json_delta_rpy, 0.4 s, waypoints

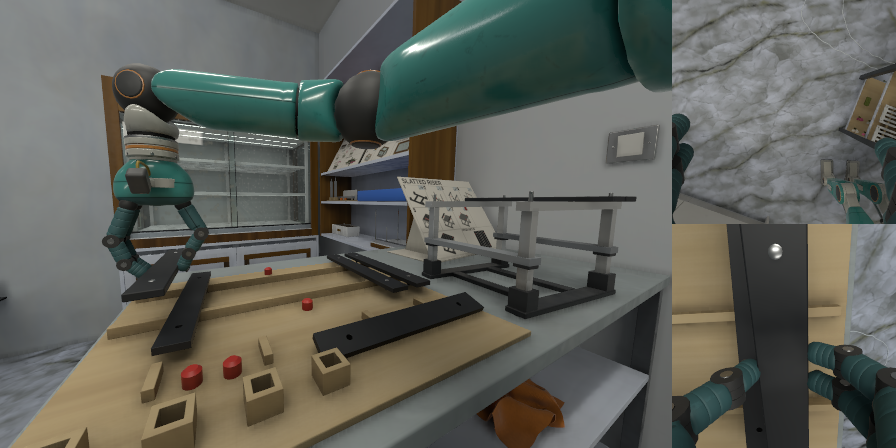R 587 -132 93, 1 -1 -100, 32 95 -1, 31, tips 0 -25 145, 12 23 146, -12 23 147. L 510 465 355, 26 0 -97, -1 -100 0, 126, tips 0 75 145, 12 -74 147, -12 -74 147. Base. Head -46 6. Camera 169 -66 186, 69 -71 -10, -72 -70 0

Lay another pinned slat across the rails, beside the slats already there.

{"right": {"position": {"x": -73.6, "y": -111.8, "z": 59.6}, "rotation": {"roll": -2.0, "pitch": 0.9, "yaw": -1.3}, "grip": 0.13, "thumb": {"thumb_x": 0.0, "thumb_y": 12.9, "thumb_z": -4.0}, "index": {"index_x": 0.0, "index_y": -9.6, "index_z": -2.7}, "middle": {"middle_x": 0.0, "middle_y": -10.6, "middle_z": -2.9}}, "left": {"position": {"x": -0.1, "y": -0.2, "z": 0.0}}, "base": {"forward": 0.0, "left": -0.1, "turn_left": 0.0}, "head": {"pan": 0.0, "tilt": 0.1}}
